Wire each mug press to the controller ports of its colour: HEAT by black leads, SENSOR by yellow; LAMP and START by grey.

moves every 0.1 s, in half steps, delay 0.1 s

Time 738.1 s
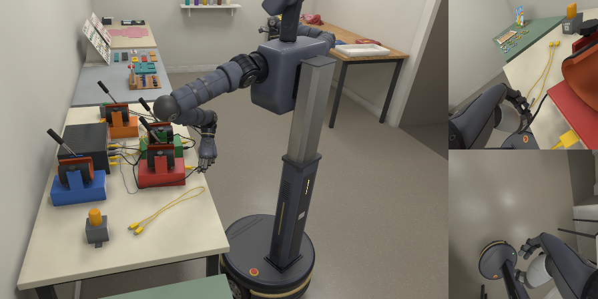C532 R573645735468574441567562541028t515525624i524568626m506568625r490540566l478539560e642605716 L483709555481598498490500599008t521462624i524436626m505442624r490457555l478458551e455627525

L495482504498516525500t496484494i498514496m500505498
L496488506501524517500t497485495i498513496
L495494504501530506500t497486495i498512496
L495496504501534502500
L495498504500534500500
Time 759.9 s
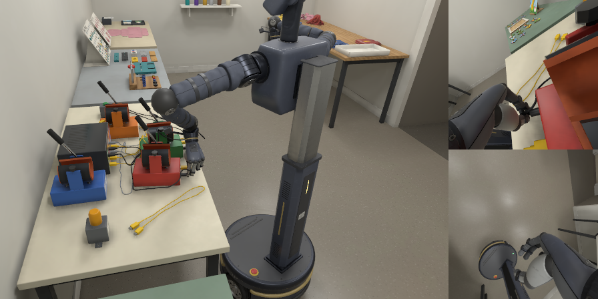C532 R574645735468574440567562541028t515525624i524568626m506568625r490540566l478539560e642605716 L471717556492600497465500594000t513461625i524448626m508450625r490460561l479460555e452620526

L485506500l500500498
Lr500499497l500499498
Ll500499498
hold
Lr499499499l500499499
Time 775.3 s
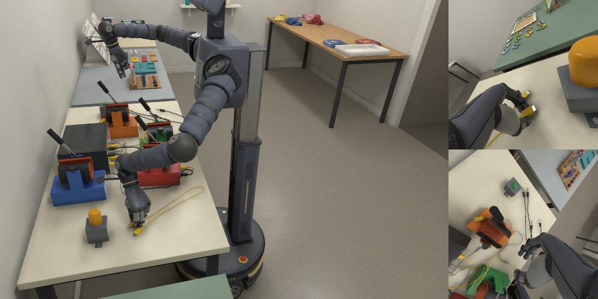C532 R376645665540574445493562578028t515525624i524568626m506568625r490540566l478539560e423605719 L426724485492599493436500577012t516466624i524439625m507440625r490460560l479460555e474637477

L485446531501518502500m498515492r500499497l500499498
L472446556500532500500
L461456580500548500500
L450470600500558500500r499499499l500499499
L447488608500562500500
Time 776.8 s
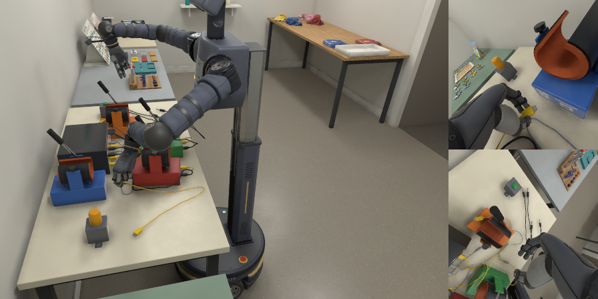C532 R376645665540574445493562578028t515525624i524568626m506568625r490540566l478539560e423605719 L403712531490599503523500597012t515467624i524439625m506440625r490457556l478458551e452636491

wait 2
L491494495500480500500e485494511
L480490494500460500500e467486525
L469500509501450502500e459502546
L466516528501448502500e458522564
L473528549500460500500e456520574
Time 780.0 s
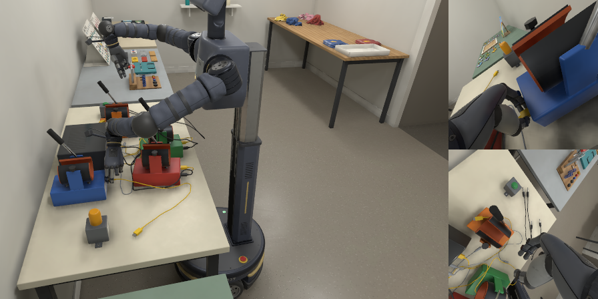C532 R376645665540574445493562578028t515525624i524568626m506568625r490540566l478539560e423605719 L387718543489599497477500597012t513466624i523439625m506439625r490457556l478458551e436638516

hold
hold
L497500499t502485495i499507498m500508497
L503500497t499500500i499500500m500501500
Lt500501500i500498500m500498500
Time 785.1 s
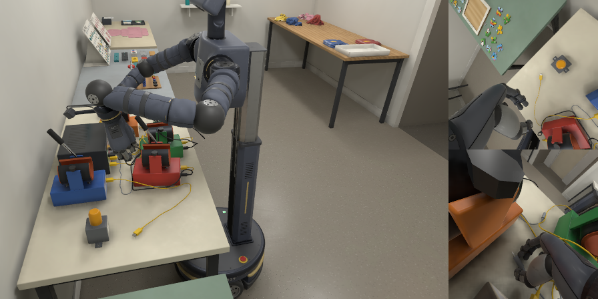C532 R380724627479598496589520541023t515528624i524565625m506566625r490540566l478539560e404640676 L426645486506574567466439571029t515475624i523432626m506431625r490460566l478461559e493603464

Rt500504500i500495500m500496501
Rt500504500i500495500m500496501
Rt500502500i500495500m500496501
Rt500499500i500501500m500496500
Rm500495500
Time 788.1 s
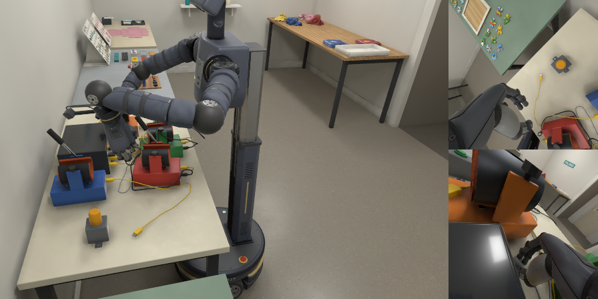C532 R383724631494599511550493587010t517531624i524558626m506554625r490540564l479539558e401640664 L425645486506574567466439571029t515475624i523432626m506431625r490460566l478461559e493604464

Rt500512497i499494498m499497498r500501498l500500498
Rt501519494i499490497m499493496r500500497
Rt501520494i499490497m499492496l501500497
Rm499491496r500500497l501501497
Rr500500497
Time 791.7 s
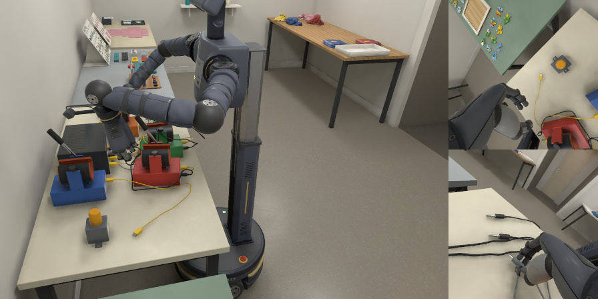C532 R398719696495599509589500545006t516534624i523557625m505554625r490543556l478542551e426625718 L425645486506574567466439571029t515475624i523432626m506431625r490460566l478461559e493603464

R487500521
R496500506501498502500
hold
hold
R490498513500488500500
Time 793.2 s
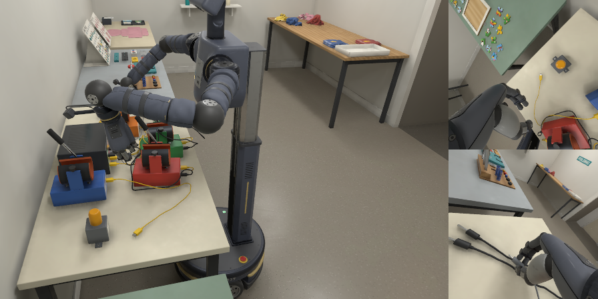C532 R378716719491599504545500589006t516534624i523557625m505554625r490543556l478542551e428619721 L425645486506574567466439571029t515475624i523432626m506431625r490460566l478461559e493603464

R482494514500464500500
R480494513501462502500
R480494513501462502500
R480494513500462500500
R479494511500462500500
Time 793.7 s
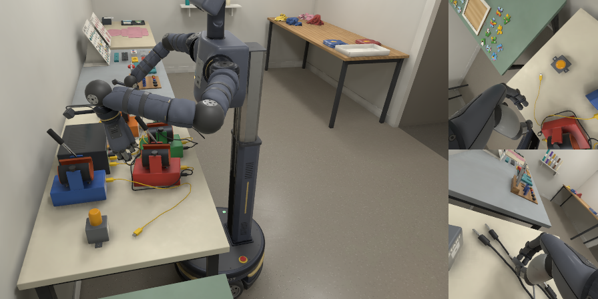C532 R373714723489599501511500599006t516534624i523557625m505554625r490543556l478542551e432617724 L425645486506574567466439571029t515475624i523432626m506431625r490460566l478461559e493603464

R479494511500462500500
R481494511500464500500
R482494510501470502500
R487496506501478502500
R493498503500488500500i499491496m500490494
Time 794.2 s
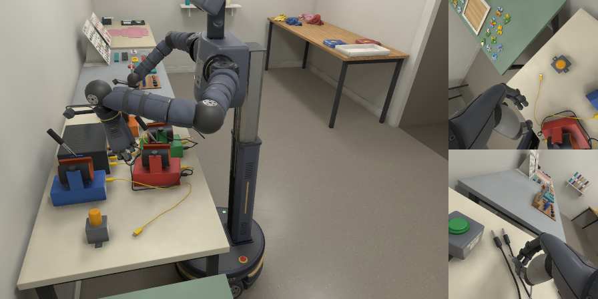C532 R367713726490599498478500597006t516534624i523557625m505554625r490543556l478542551e436615726 L425645486506574567466439571029t515475624i523432626m506431625r490460566l478461559e493603464

hold
hold
hold
hold
R481498495501492502500
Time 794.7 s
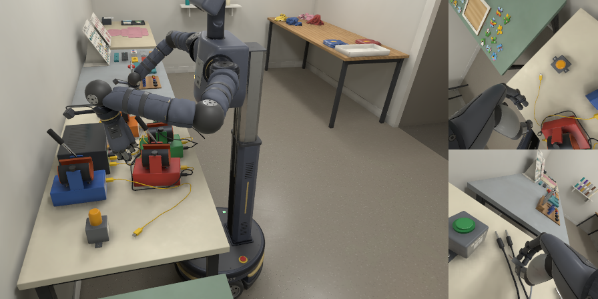C532 R366713726490599497472500596006t516534624i523557625m505553625r490543556l478542551e436614727 L425645486506574567466439571029t515475624i523432626m506431625r490460566l478461559e493603464

R458500490499482503500
R442512486499476503500
R439526485499474503500
R444524487499480503500
R454516489501488502500
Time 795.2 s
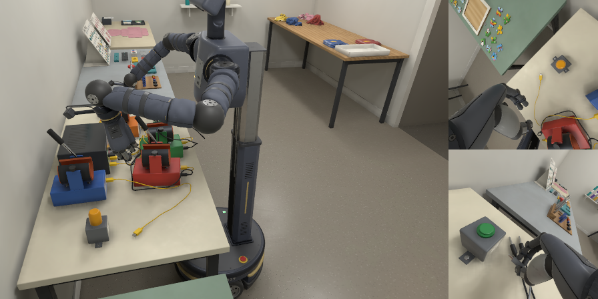C532 R355715723489599495457500590006t516533624i523557625m505553625r490543556l478542551e431618723 L425645486506574567466439571029t515475624i523432626m506431625r490460566l478461559e493603464

R473506494
R489500496500498500500
R492498497
R489500496e488498492
R493500499
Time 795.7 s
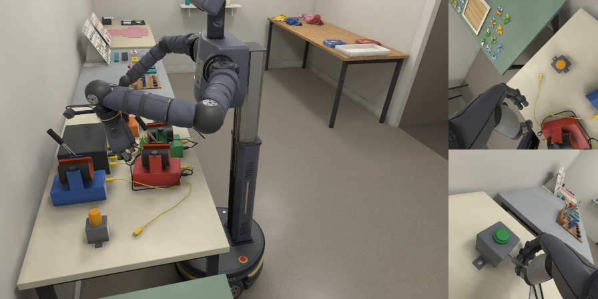C532 R348717721489599494452500588006t516533624i523556625m505553624r490543556l478542551e426620719 L425645486506574567466439571029t515475624i523432626m506431625r490460566l478461559e493604464

R496500500i499493498m500491496
hold
hold
R504500500
R510500502499500503500
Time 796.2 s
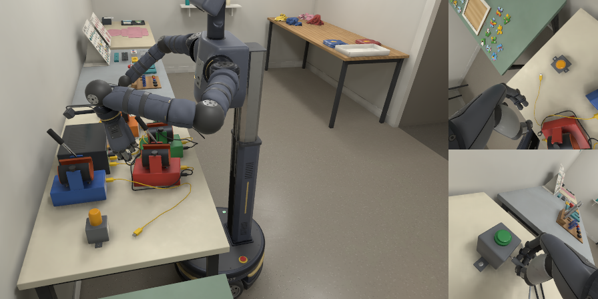C532 R347717721489599494452500588006t516533624i523556625m505553625r490543556l478542551e426620719 L425645486506574567466439571029t515475624i523432626m506431625r490460566l478461559e493604464

R511502504498496510500
R509502505497492514500
R505500502498494510500
R500500500
R490500498
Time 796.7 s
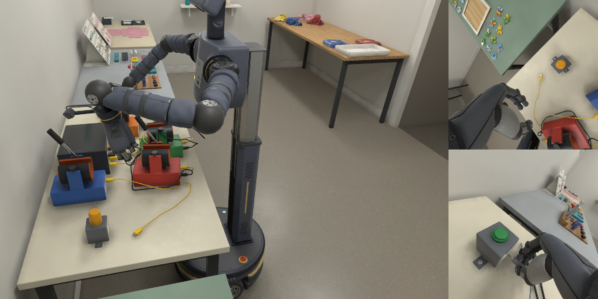C532 R349717722482598492449497586006t516534624i524557625m505553625r490543556l478542551e429619722 L425645486506574567466439571029t515475624i523432626m506431625r490460566l478461559e493604464

R487500495
R489500496
hold
hold
hold
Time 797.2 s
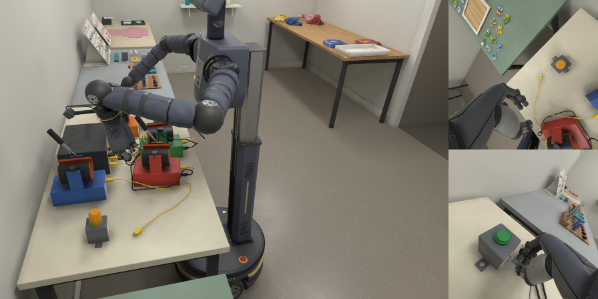C532 R347717721482598492449498586006t516534624i524557625m505553625r490543556l478542551e428620721 L425645486506574567466439571029t515475624i523432626m506431625r490460566l478461559e493604464

R497500499
hold
R495498498
R495500498
R499502498
R499500498
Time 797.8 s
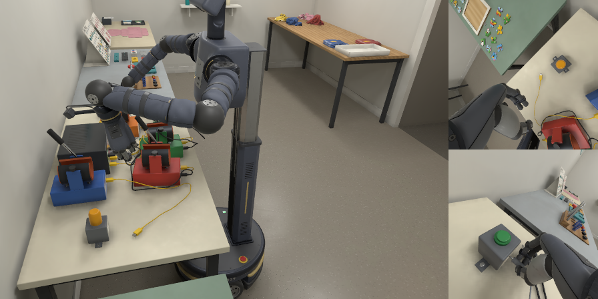C532 R347717721482598492449498586006t516534624i523556625m505553625r490543556l478542551e428620721 L426645486506574567466439571029t515475624i523432626m506431625r490460566l478461559e493604464

R497498497
hold
R495498498
R494500496
R494500496
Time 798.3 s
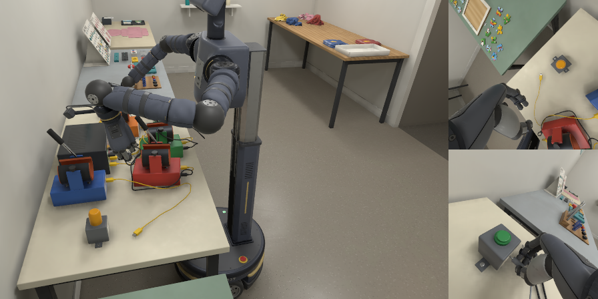C532 R347717721482598492449498586006t516534624i523556625m505553625r490543556l478542551e428620721 L426645486506574567466439571029t515475624i523432626m506431625r490460566l478461559e493604464

R497500497t503519493i498492497m500490494
R498498496
hold
R495500498
R494500496
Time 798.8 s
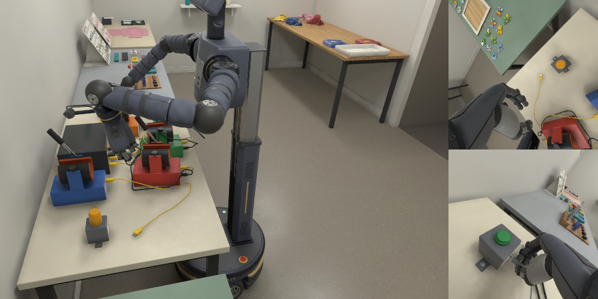C532 R347717721482598492449498586006t516534624i523556625m506553625r490543556l478542551e428620721 L425645486506574567466439571029t515475624i523432626m506431625r490460566l478461559e493604464

R494500496
hold
R496500500
R497500499
hold
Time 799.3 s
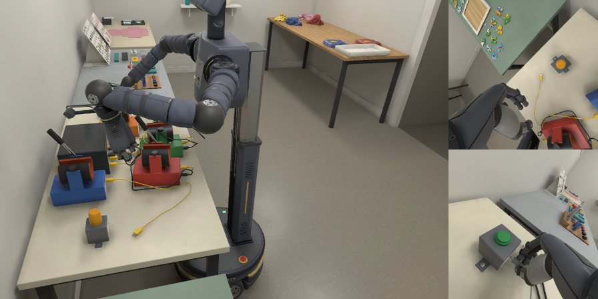C532 R347717721482598492449498586006t516533624i523556625m506553625r490543556l478542551e428620721 L426645486506574567466439571029t515475624i523432626m506431625r490460566l478461559e493604464

R495500498i499493498m500492496
hold
R494500496
hold
R493502499
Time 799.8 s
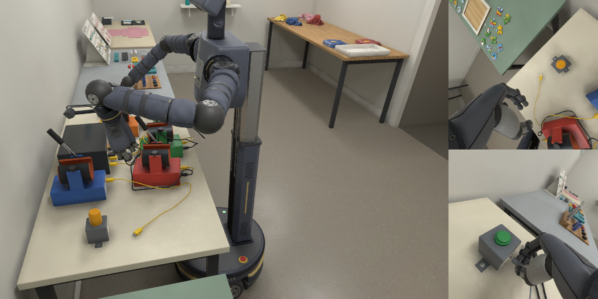C532 R347717721482598492449497586006t516533624i523556625m507553625r490543556l478542551e428620721 L426645486506574567466439571029t515475624i523432626m506431625r490460566l478461559e493604464

R496502500
R499502498
R498502496
hold
R496500495t502518493i499493497m498491495
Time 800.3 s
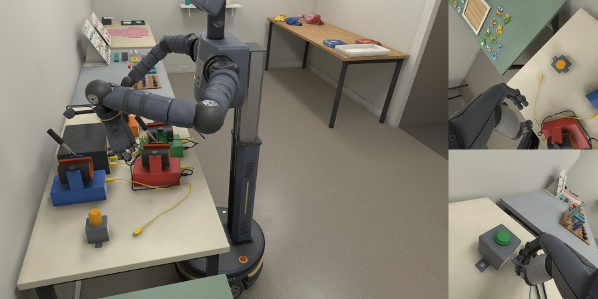C532 R347718721482598492449498586004t516535623i523555625m507553625r490543556l478542551e428620721 L425645486506574567466439571029t515475624i523432626m506431625r490460566l478461559e493604464

R497500499t500510497i499493497m499495498
R500500500t497493504i501499501m500502503r501497511l501497509
Rt498495504i501498501
Rt498498502i501497500
Rt499503501
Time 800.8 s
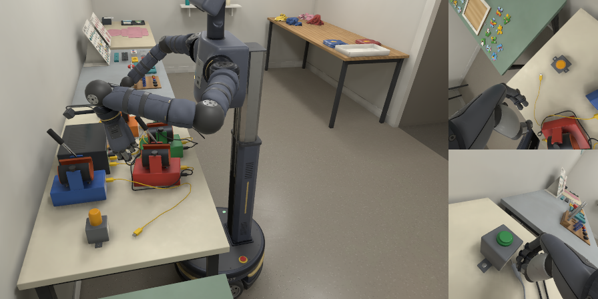C532 R346718721481598492449498586000t516540624i523553626m506549624r490540564l479539557e428620720 L425645486506574567466439571029t515475624i523432626m506431625r490460566l478461559e493604464

Rt500505498i500497499m500498499r499500500
Rt501511496i499494498m500495497r500500498l500500498
R506492498502508499500t500508497i499497499m500497498r500500498
R512484497504520498500t500498499i500505500m500506500r500500499l500500499
R517476495505536496500t499488501i501513501m501514501r500500501l500500501
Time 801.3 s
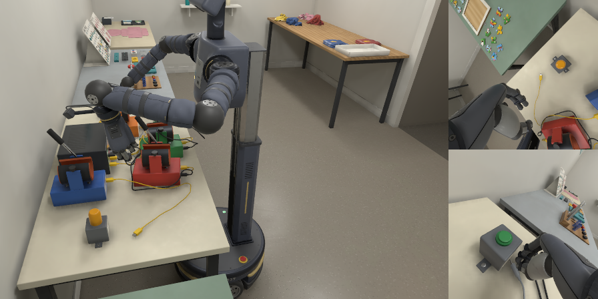C532 R347717721482598493453497588000t516542624i524551625m507549624r490540565l479539558e428620720 L425645486506574567466439571029t515475624i523432626m506431625r490460566l478461559e493604464

R525470491504552494500t499486501i500515501m501516501
R529472487506558493500i500511500m500511501
R534482488507558491500m499505500
R530490489505550491500
R522496495502536495500
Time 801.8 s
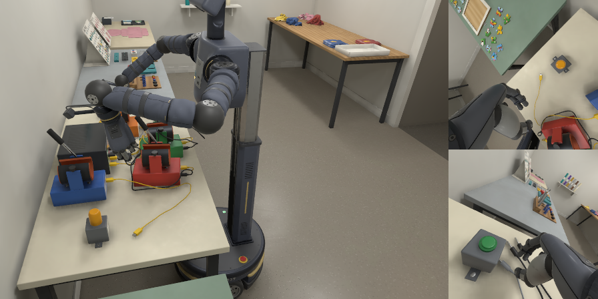C532 R354711719486599505493494600022t515529625i524566625m507565625r490540566l478539559e424620717 L425645486506574567466439571029t515475624i523432626m506431625r490460566l478461559e493604464

R512500497500520496500
R506500499501508497500
R502500499
hold
hold
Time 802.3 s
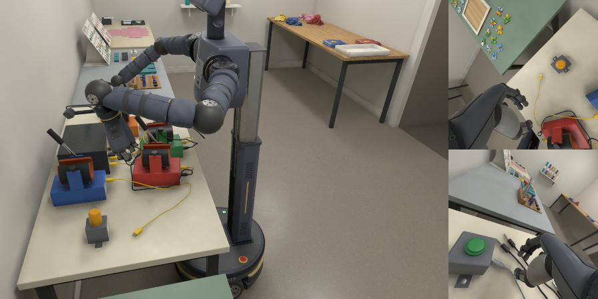C532 R357710718490599508511493599023t515528625i524566625m506566625r490540566l478539559e422621715 L425645486506574567466439571029t515475624i523432626m506431625r490460566l478461559e493604464

hold
R498502501t500499500
R486510502
R473522503500498500500
R464532503
R462536503500496500500
R472536501
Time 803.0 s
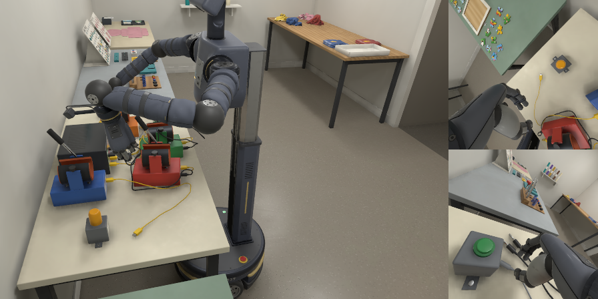C532 R352715719490599508510493599024t515527625i524566625m506566625r490540566l478539559e418625710 L425645486506574567466439571029t515475624i523432626m506431625r490460566l478461559e493604464

R486534502500498500500
R494528501
R498522501
R500518500
R500516500t500505500i500496500m500496500
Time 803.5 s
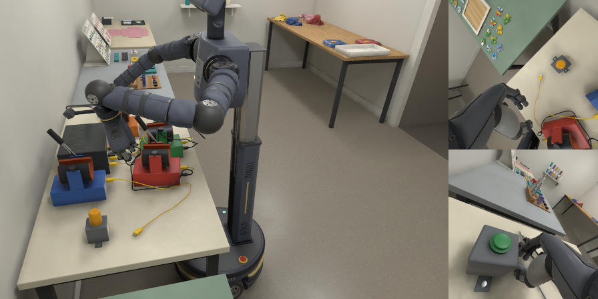C532 R348723719491599508508493599024t515527625i524566625m506566625r490540566l478539559e414631704 L425645486506574567466439571029t515475624i523432626m506431625r490460566l478461559e493604464

R500510500t500506500m500495500
R503510501i500495500m500495500
R502510504t500506500i500495500m500495500
Rt500506500i500495500m500495500
Rt500506500i500495500m500495500
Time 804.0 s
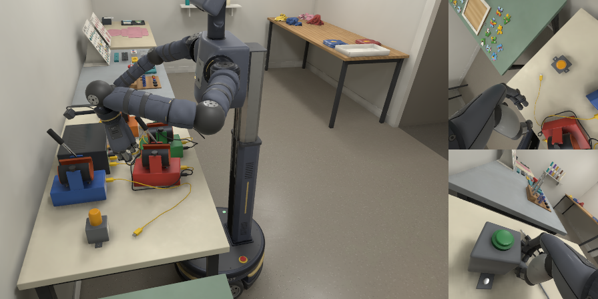C532 R347724718490599507508494599013t515532625i524560625m506559625r490540566l478539559e414631703 L426645486506574567466438571029t515475624i523432626m506431625r490460566l478461559e493604464

Rt500507499i499495500m500495500
Rt501506498i499498499m500498499
Rt501514495i498495498m500495497r500500498l501501499
Rt502521492i498492496m499492495r500500497l501501497
Rt502523491i498491496m499491495
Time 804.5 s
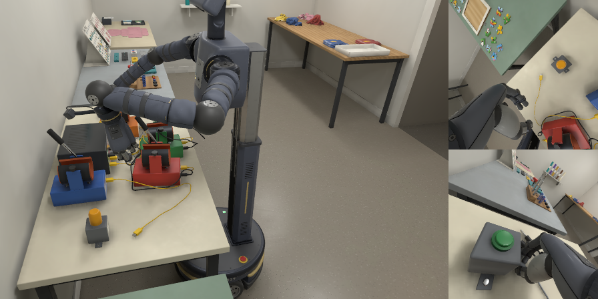C532 R347724718490599507508494599008t515534625i524557625m506557625r490540565l479539559e414631703 L426645486506574567466438571029t515475624i523432626m506431625r490460566l478461559e493604464

Rt502522492r500500497
Rr500500497l500500498
R504506505500500500500l500500498
R509496505496500500500t502521492r500500497l500500498
R514484507489500500500l500501498
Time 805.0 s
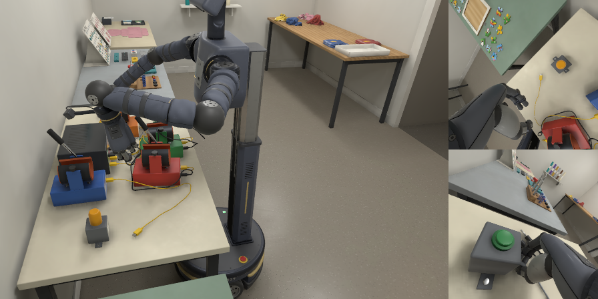C532 R347724718490599507508494599007t515535624i523557625m506557625r490540561l479540555e414631703 L426645486506574567466438571029t515475624i523432626m506431625r490460566l478461559e493604464

R518474505490500507500r500501497l500501498
R521470504494500511500
R522474501499500513500m500490496l500501498
R520478500501502513500r499501499
R511488500500502509500
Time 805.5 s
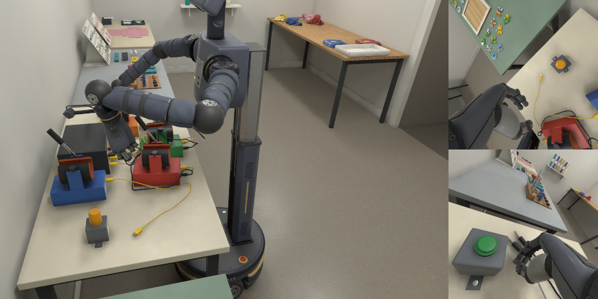C532 R352719719483599502508500600006t515536624i523557625m506557625r491541557l478541552e421625713 L425645486506574567466439571029t515475624i523432626m506431625r490460566l478461559e493604464

R503498501499500503500 L500500500
R501502502m498490495r500501499 L500500500
hold
hold
R499496503500486496500
